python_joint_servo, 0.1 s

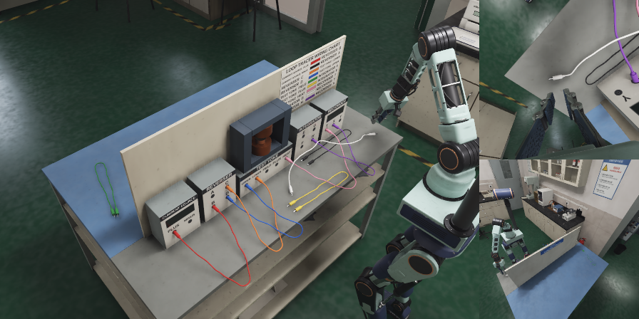R joints 21 39 -23 114 64 22 -65, 460 -315 914, 31 -11 -94, 50 86 6, 24. Torso joints 422. Base. Camera -155 1162 2096, 51 -49 -70, -69 -72 0
arm.servo_j([0.358, 0.682, -0.407, 1.985, 1.125, 0.392, -1.140])
arm.gripper.move(0.024)
torso.move(0.422)
base.move(0.000, 0.000, 0.000)

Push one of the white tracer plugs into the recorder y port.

arm.servo_j([0.196, 0.716, -0.551, 1.971, 1.064, 0.412, -0.783])
